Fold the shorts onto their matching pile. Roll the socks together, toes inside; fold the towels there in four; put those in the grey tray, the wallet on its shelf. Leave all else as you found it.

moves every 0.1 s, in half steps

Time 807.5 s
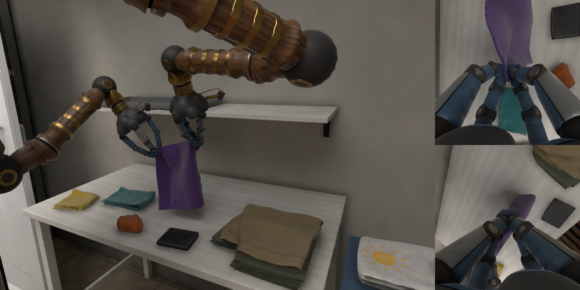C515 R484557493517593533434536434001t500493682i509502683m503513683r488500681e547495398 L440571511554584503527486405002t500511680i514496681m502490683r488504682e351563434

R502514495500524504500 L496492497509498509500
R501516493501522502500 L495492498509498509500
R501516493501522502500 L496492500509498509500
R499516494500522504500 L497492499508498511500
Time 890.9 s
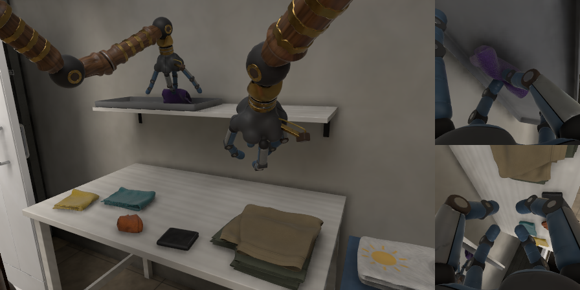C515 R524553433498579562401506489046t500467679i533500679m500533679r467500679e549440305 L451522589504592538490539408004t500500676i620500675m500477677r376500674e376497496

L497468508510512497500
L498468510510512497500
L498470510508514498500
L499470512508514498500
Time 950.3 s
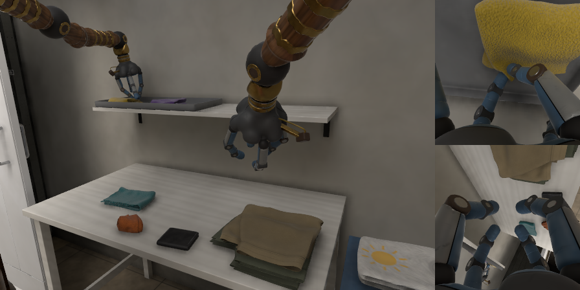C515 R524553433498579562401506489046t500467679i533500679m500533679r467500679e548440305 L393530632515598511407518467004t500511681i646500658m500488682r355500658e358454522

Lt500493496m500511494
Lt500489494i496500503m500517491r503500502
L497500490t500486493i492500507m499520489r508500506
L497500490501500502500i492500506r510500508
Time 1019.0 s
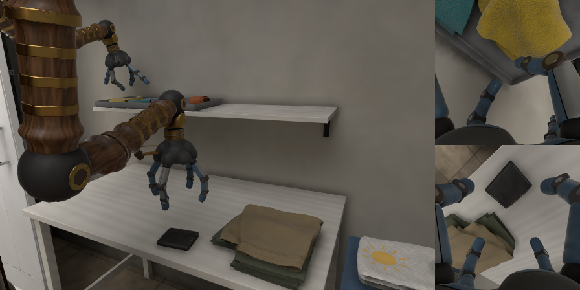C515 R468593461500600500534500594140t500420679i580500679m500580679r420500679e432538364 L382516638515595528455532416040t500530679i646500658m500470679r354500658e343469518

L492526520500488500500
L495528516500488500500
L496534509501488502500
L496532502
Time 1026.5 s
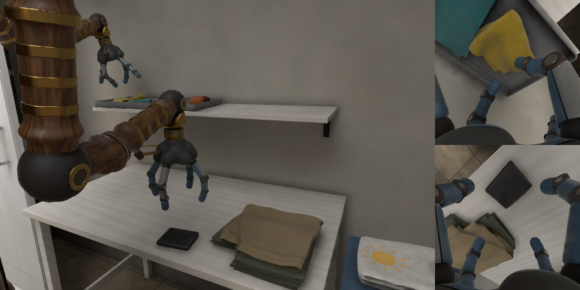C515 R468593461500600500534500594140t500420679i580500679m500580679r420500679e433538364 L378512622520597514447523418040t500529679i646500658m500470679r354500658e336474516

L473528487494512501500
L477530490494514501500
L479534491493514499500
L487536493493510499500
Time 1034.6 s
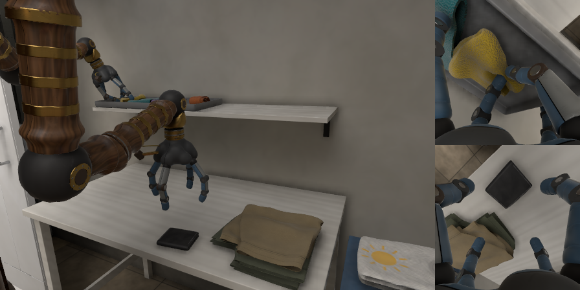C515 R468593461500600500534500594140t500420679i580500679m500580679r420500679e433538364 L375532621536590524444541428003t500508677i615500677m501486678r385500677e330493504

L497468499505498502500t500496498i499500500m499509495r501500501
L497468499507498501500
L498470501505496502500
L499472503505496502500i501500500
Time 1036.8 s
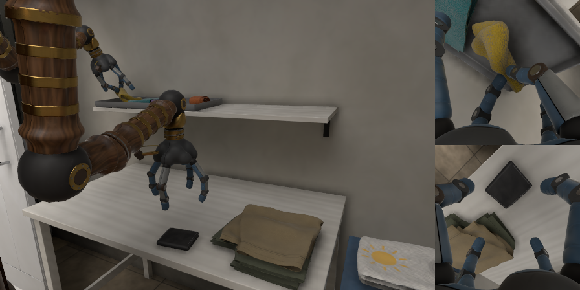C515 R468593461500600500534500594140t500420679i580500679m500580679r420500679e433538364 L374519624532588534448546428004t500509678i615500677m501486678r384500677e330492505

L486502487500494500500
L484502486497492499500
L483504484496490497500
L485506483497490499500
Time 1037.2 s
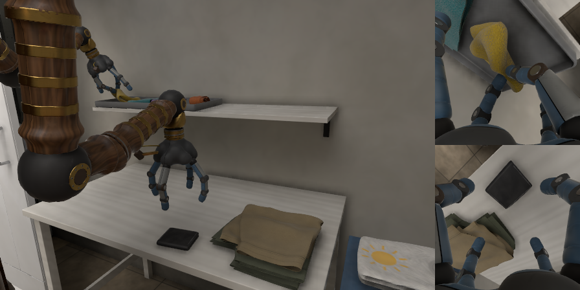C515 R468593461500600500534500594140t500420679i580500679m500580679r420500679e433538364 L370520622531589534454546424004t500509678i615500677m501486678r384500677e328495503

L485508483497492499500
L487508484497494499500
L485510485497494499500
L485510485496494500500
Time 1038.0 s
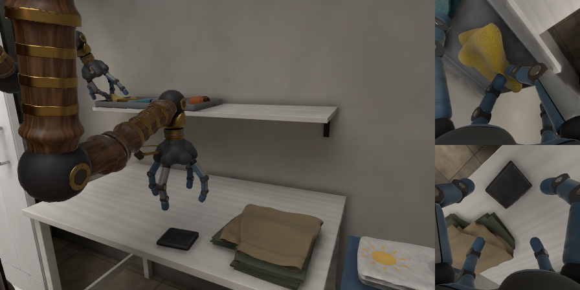C515 R468593461500600500534500594140t500420679i580500679m500580679r420500679e433538364 L365526617529590532462541417004t500509678i615500677m502486678r384500677e327499499

L497518495494498501500
L500514496494500501500
L500510496
L500504496498500501500
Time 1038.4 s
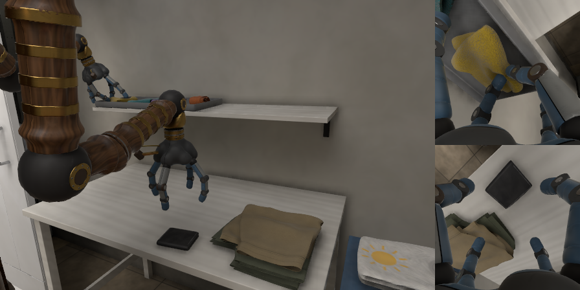C515 R468593461500600500534500594140t500420679i580500679m500580679r420500679e433538364 L364530617529592528462538416004t500509678i615500677m502486678r384500677e327498499

L500500496
hold
hold
L503500496
L504504498
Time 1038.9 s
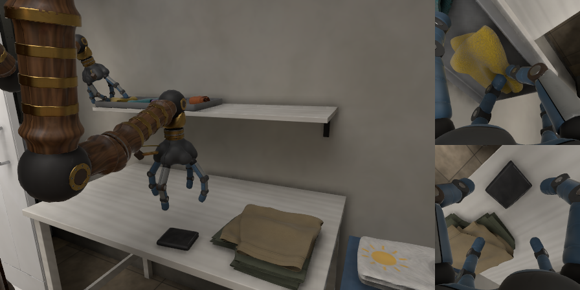C515 R468593461500600500534500594140t500420679i580500679m500580679r420500679e433538364 L364531617528592528462537416004t500509678i615500677m502486678r384500677e328498499

L502508499
L502508499
L504506500500502500500
L506504503
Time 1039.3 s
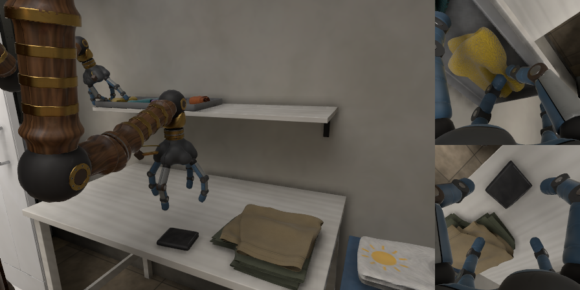C515 R468593461500600500534500594140t500420679i580500679m500580679r420500679e433538364 L365532618529592527461537416004t500509678i615500677m502486678r384500677e328498500

L508502507500500500500
L508500507
L508498507
L509498509
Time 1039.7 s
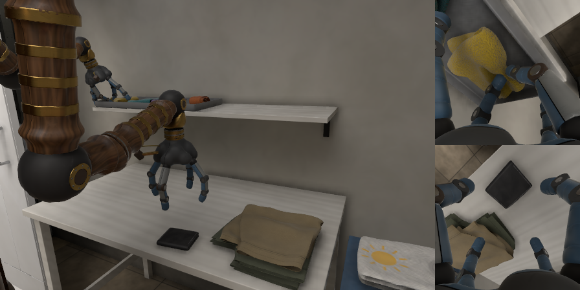C515 R468593461500600500534500594140t500420679i580500679m500580679r420500679e433538364 L366533620529592527461537416004t500509678i615500677m502486678r384500677e329496501

L509498509
L506498508
L506498508
L508498507
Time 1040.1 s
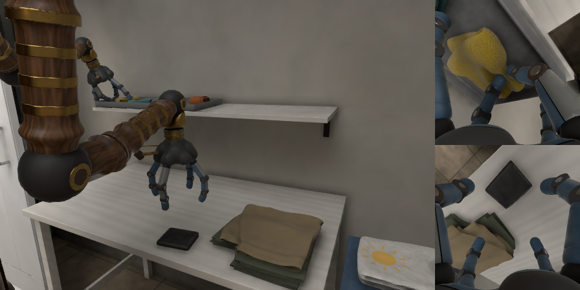C515 R468593461500600500534500594140t500420679i580500679m500580679r420500679e433538364 L368533623529592527461537416004t500509678i615500677m502486678r384500677e330494503

L508498507
L507498505
L506498503
L504498503
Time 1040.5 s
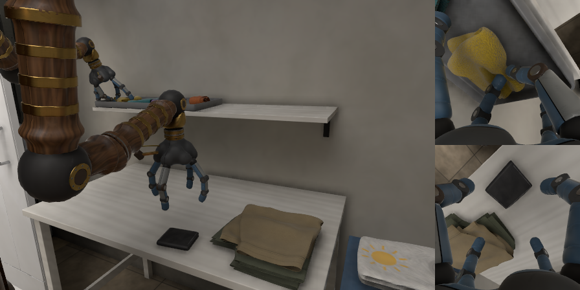C515 R468593461500600500534500594140t500420679i580500679m500580679r420500679e433538364 L369533625529592527461537416004t500509678i615500677m502486678r384500677e331492505

L502498499
hold
hold
L500494496496500502500t500495497
L500492496495500503500t500502499i508500496m498502497r492500497
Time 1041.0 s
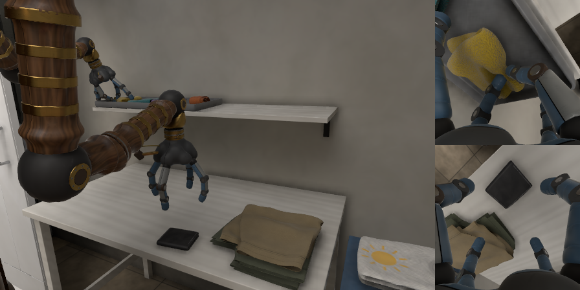C515 R468593461500600500534500594140t500420679i580500679m500580679r420500679e433538364 L369533625528592526461536415004t500509678i615500677m502486678r384500677e332491506

L500490496495500503500t500515501i517500491m498489500r480500489
L500488496493502504500t500521501i523500487m498480501r477500486
L500484496493502504500t500522501i522500485m499479502r482500487
L502484495495500503500t500513500i514500489m500487501r487500490
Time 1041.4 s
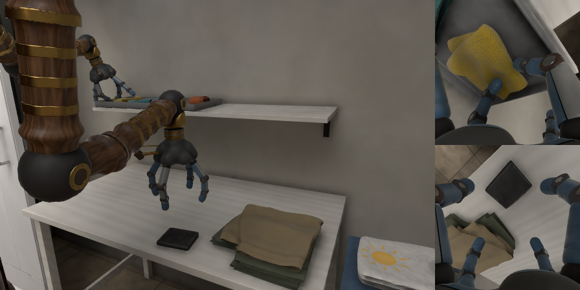C515 R468593461500600500534500594140t500420679i580500679m500580679r420500679e433538364 L368531625526594521459531414040t500530679i638500664m500470678r362500664e332487508

L503486494495500503500t500505500i508500493
L503486496493502504500
L503484496493502504500r499500499
L503484494493500504500
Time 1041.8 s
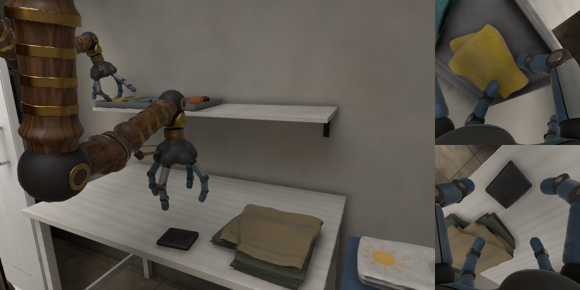C515 R468593461500600500534500594140t500420679i580500679m500580679r420500679e433538364 L369528624524596517458526413050t500535679i646500658m500465679r354500658e334482511

L503482494495500503500
L503482494495502503500
L505480493493502504500
L507482492493502504500
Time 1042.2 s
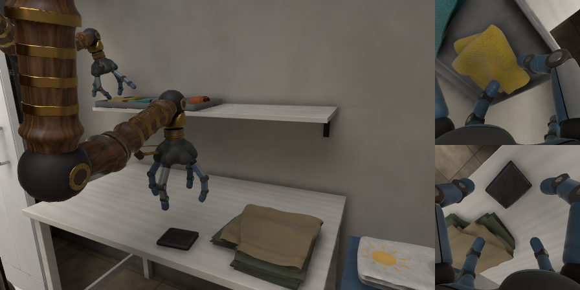C515 R468593461500600500534500594140t500420679i580500679m500580679r420500679e433538364 L369525624522597512457520412050t500535679i646500658m500465679r354500658e335478514

L511486490495502503500
L511488487497504504500
L512490485497506504500
L512490485496504502500
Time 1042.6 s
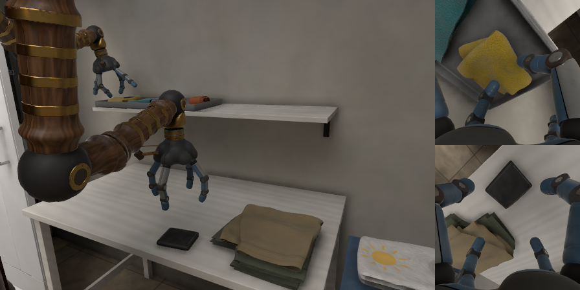C515 R468593461500600500534500594140t500420679i580500679m500580679r420500679e433538364 L371523622520598509454517413050t500535679i646500658m500465679r354500658e337476515

L508492489
L503496494498502501500
hold
hold
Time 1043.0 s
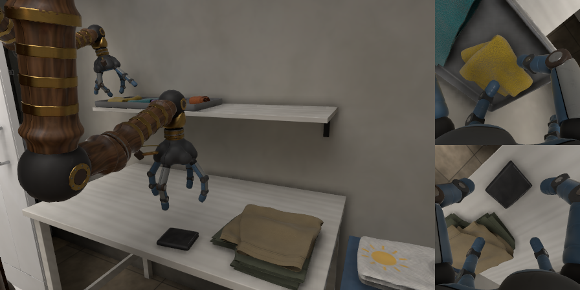C515 R468593461500600500534500594140t500420679i580500679m500580679r420500679e433538364 L372523621520598506453515413050t500535679i646500658m500465679r354500658e338475516

L503500496
L501506497
L501514497502502499500
L501518497
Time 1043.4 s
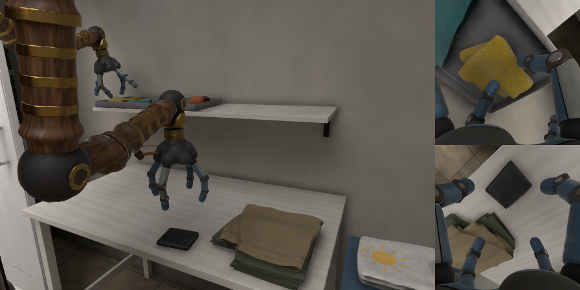C515 R468593461500600500534500594140t500420679i580500679m500580679r420500679e433538364 L373525621520598506452515414050t500535679i646500658m500465679r354500658e338475515

L501520497500502500500
L501520497
L500518496
L502514495
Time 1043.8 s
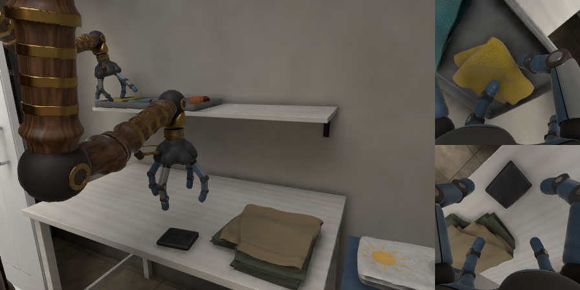C515 R468593461500600500534500594140t500420679i580500679m500580679r420500679e433538364 L372530621520598506451515414050t500535679i646500658m500465679r354500658e338476515

L502510495
L502506495
L500502496
hold
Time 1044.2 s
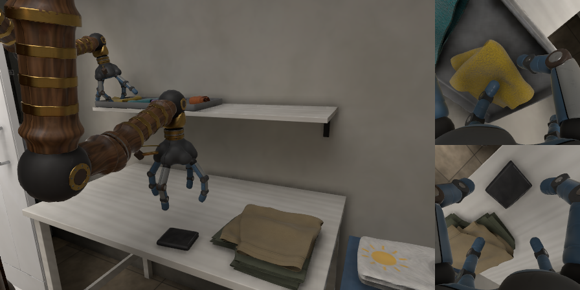C515 R468593461500600500534500594140t500420679i580500679m500580679r420500679e433538364 L372532621520598506451515414050t500535679i646500658m500465679r354500658e338477515

hold
hold
L502498495
L503500496
hold
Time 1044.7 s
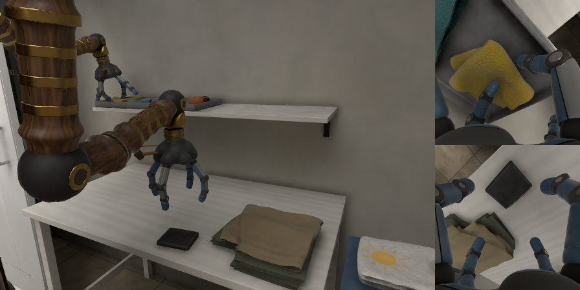C515 R468593461500600500534500594140t500420679i580500679m500580679r420500679e433538364 L373532621520598506451515414050t500535679i646500658m500465678r354500658e338477515

L503500496
L502500495
L502500495m500500501
hold
L502500495
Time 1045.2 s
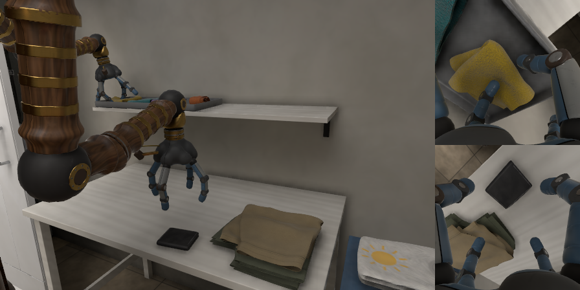C515 R468593461500600500534500594140t500420679i580500679m500580679r420500679e433538364 L373533621520598506451515414050t500535679i646500658m500465679r354500658e339477515

hold
hold
hold
L501500497
Lm501499500
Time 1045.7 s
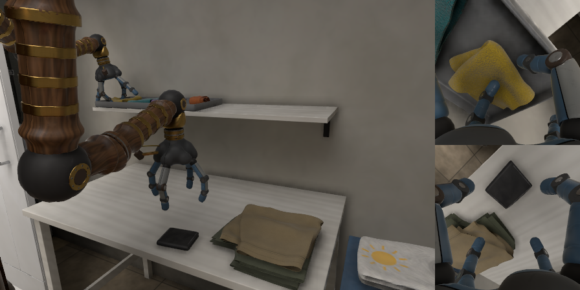C515 R468593461500600500534500594140t500420679i580500679m500580679r420500679e433538364 L373533621520598506451515414050t500535679i646500658m500466679r354500658e339477515

L502500495
L502500495
hold
L503500496
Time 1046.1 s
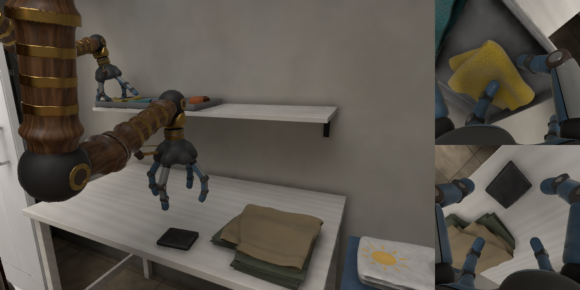C515 R468593461500600500534500594140t500420679i580500679m500580679r420500679e433538364 L373533621520598506451515414050t500535679i646500658m500466679r354500658e339477515

hold
hold
Lt500499500m500500501
Lt500495500m500504500
L503502496503500501500
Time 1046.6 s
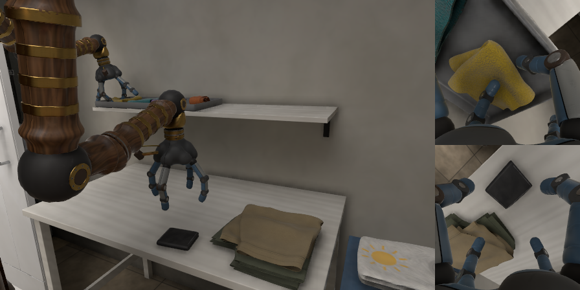C515 R468593461500600500534500594140t500420679i580500679m500580679r420500679e433538364 L373533621520598506451515414047t500533679i646500658m500467679r354500658e339477515

Lt500495500m500505500
L501500497504500498500t500496500m500504500
L502502499t500496500m500505500
L504502498504500498500t500495500m500505500
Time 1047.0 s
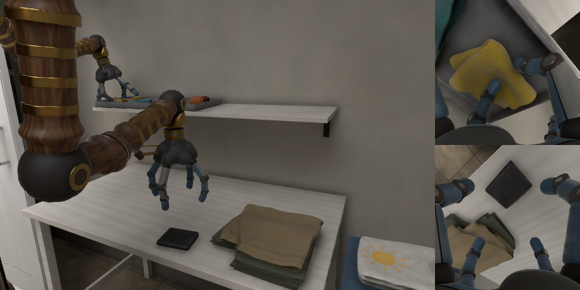C515 R468593461500600500534500594140t500420679i580500679m500580679r420500679e433538364 L373533622521597509452519415035t500526679i646500658m500471679r354500658e338479514

L504502498505498497500t500496500m500505500
L501504497506498495500t500496500m500505500
L501504497506500495500t500496500m500505500
L502504499507498496500t500496501m500505500
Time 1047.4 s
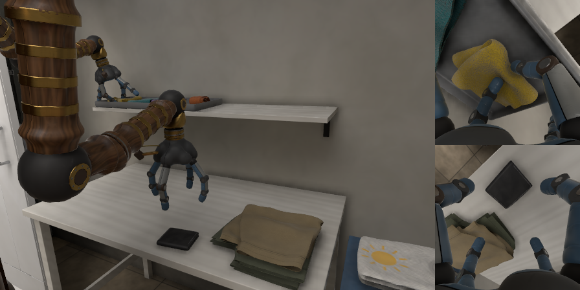C515 R468593461500600500534500594140t500420679i580500679m500580679r420500679e433538364 L374533623524596514453525415025t500520678i646500658m500476679r354500658e337482512

L504504498509498495500t500496501m500506500
L504506498509498495500t500496500m500506499
L504506498511498494500t500495500m500507499
L504506498513498491500t500496500m500507499
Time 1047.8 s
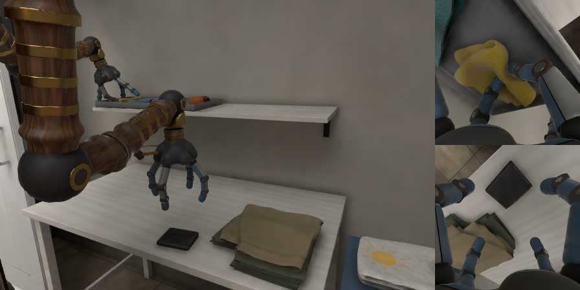C515 R468593461500600500534500594140t500420679i580500679m500580679r420500679e433538364 L374534624528593522456533417014t500514679i646500658m500480680r354500658e335488508

L501506497513498491500t500496500m500506499
L501506497511498494500t500499500m500503499
L501506497507500496500t500495498i498500502m499511495r502500502
Lt500490495i492500506m499519490r507500506
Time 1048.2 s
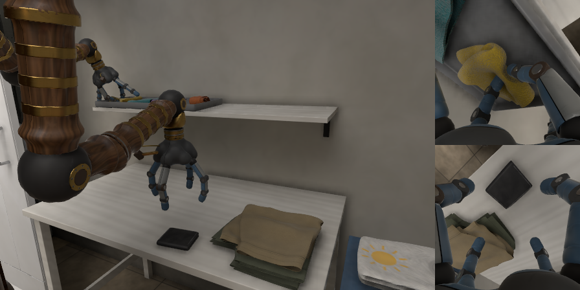C515 R468593461500600500534500594140t500420679i580500679m500580679r420500679e433538364 L374534624532590529458541419010t500511678i645500658m501481680r355500658e333494504

Lt500486491m499525485r508500506
Lt500487492i492500506r508500506
Li492500506r508500506
L503502496i492500505r508500505
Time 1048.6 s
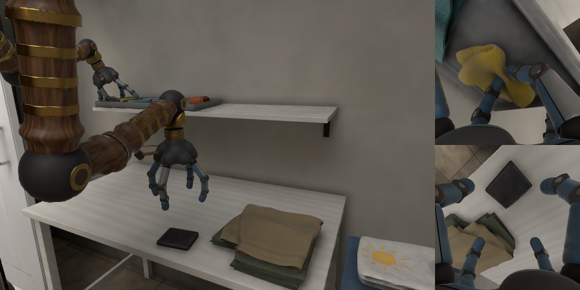C515 R468593461500600500534500594140t500420679i580500679m500580679r420500679e433538364 L374534624532590529458541419008t500510678i634500667m501483679r365500666e333495503

L503504496i492500505r508500505
Li492500505r508500505
Li492500505r508500505
Li492500504r508500505
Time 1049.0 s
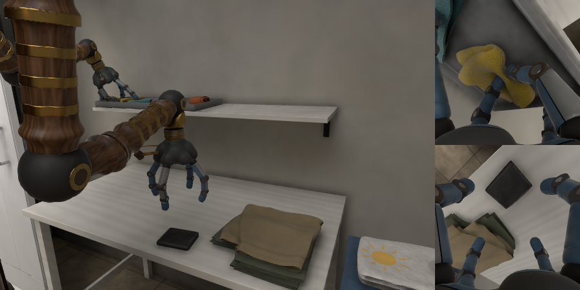C515 R468593461500600500534500594140t500420679i580500679m500580679r420500679e433538364 L375534624532590529458541419007t500510678i624500673m500483679r375500673e333495503

Li491500504r509500504
Li493500504r507500503
Lr505500502
hold
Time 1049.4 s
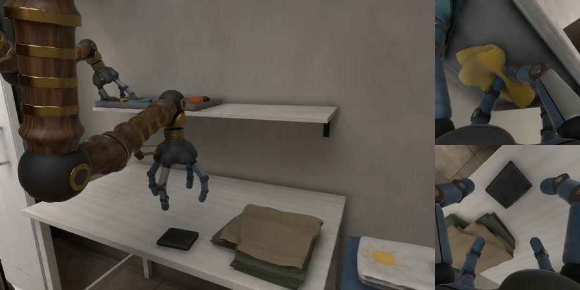C515 R468593461500600500534500594140t500420679i580500679m500580679r420500679e433538364 L375534624532590529458541419007t500510678i617500677m501483679r383500676e333495503

L501498497500500500500
L501494497i499500500
L503490496500498500500
L504478498503498501500
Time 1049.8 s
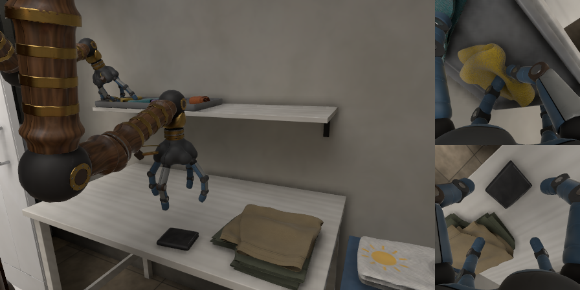C515 R468593461500600500534500594140t500420679i580500679m500580679r420500679e433538364 L375533624532590529458541419007t500510678i615500677m500483679r384500677e333495503

L504464498t500489493m500521488
L501456497505500502500t500493496i499500500m500514492r502500501
L503458496505498502500t500495498m500511495r501500501
L504460500505498502500
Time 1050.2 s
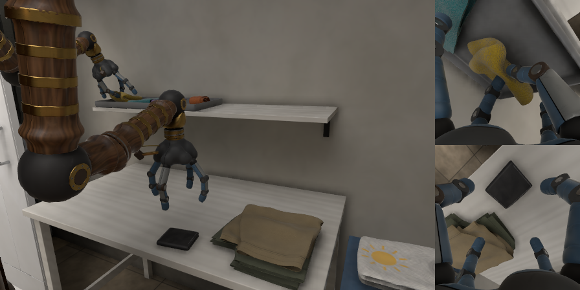C515 R468593461500600500534500594140t500420679i580500679m500580679r420500679e433538364 L375524624530589533459544420008t500511678i614500677m500483680r385500677e333494504

L508458503507500501500t500495497i501500500
L509460504507500501500
L510462506507498501500t500494497
L514460509507498501500
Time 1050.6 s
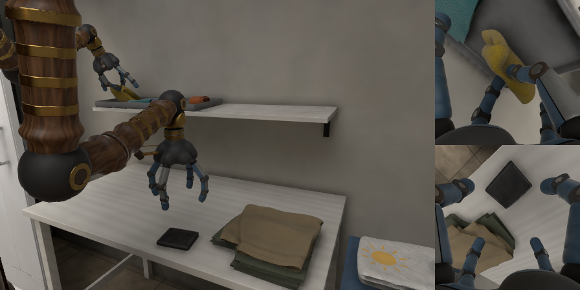C515 R468593461500600500534500594140t500420679i580500679m500580679r420500679e433538364 L376517626530588537459547422008t500511678i615500677m500483680r385500677e334493505

L514462509509498500500
L514462509509498500500
L514464510507498501500m500513493
L514462513507500501500
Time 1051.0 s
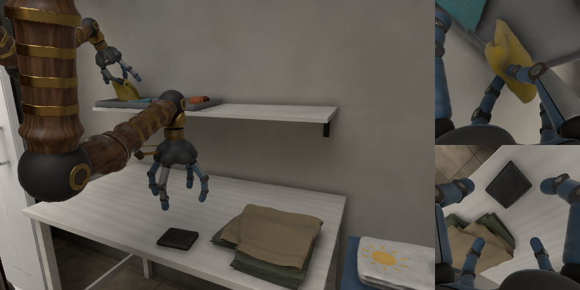C515 R468593461500600500534500594140t500420679i580500679m500580679r420500679e433538364 L379509630529586543460551424008t500510678i615500677m500483680r385500677e335490507

L513464511506500499500
L515464512508500498500
L515466512508500498500
L515468515506500499500
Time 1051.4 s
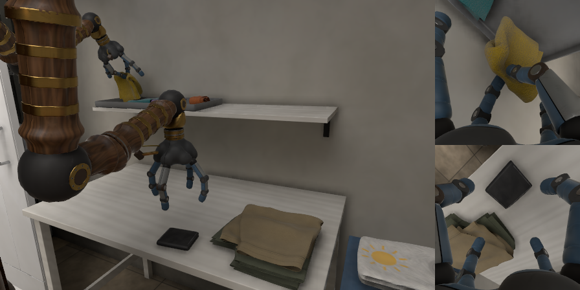C515 R468593461500600500534500594140t500420679i580500679m500580679r420500679e433538364 L383501634530583547460556427008t500510678i615500677m500483680r385500677e336487509

L513466516506500499500
L515466517506500499500
L515468517506500499500
L515472517508500498500
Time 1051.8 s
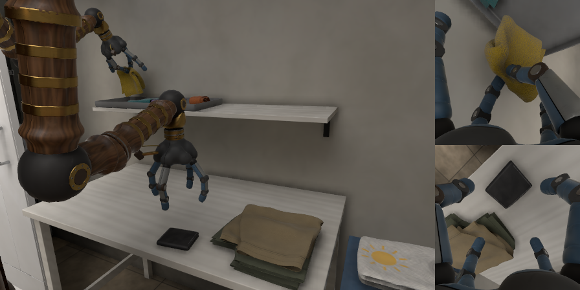C515 R468593461500600500534500594140t500420679i580500679m500580679r420500679e433538364 L386494639530581551460559430008t500510678i615500677m500483680r385500677e338482512

L514476513
L509480509504498500500
L505484506
L505490502502500499500
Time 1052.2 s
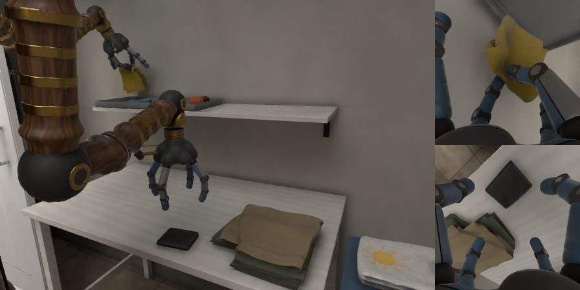C515 R468593461500600500534500594140t500420679i580500679m500580679r420500679e433538364 L388491642530579553461561431008t500510678i615500677m500483680r385500677e340480513

hold
L502496495502500499500
L500498496
hold
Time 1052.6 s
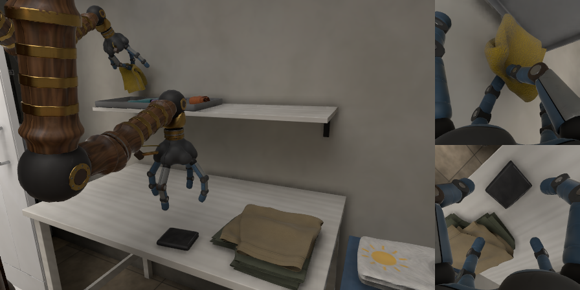C515 R468593461500600500534500594140t500420679i580500679m500580679r420500679e433538364 L388491642531579553461561431008t500510678i615500677m500483680r385500677e340480513

hold
hold
hold
hold
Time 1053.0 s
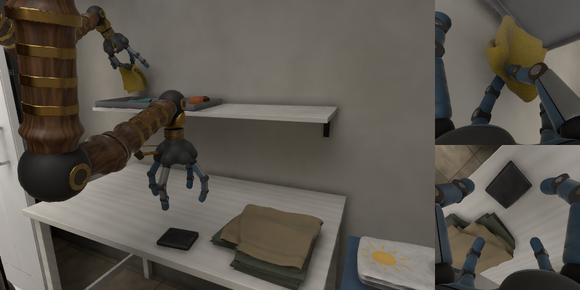C515 R468593461500600500534500594140t500420679i580500679m500580679r420500679e433538364 L388491642531579553461561431008t500510678i615500677m500483680r385500677e340480513

hold
hold
hold
hold
hold
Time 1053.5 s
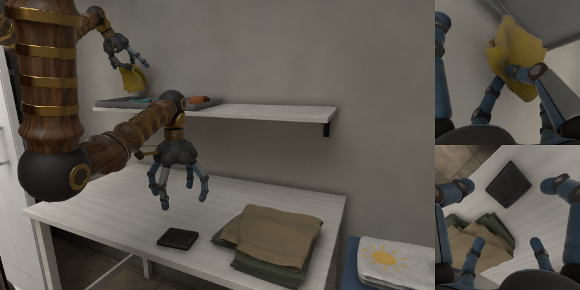C515 R468593461500600500534500594140t500420679i580500679m500580679r420500679e433538364 L388491642531579553461561431008t500510678i615500677m500483680r385500677e340480513

L504498500500502500500
L507500505
L507504510501504502500
L509510513503506501500
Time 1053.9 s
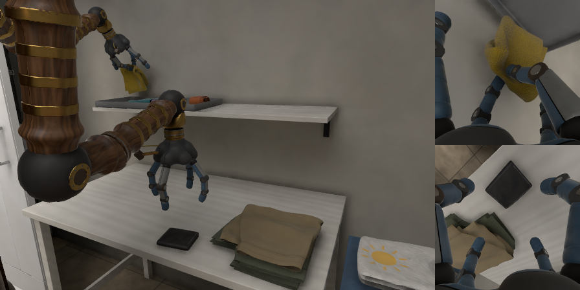C515 R468593461500600500534500594140t500420679i580500679m500580679r420500679e433538364 L389492644531579552460561432008t500510678i615500677m500483680r385500677e341478514

L510510515502506499500
L509510513502506499500t500494497m500514493
L508512511502506499500t500492495m500516491
L507516510501506502500t500494497m500514493
